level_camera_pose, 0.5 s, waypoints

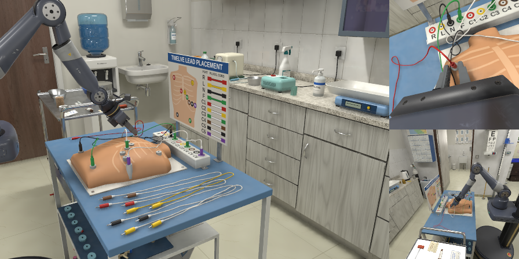R -269 466 1353, 53 79 31, 51 0 -86, 21. Base. Camera 563, 0 32 95, 100 1 0
R433617588553579531551500414021 B500500500

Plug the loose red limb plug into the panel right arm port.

R423602590541587528546507412021
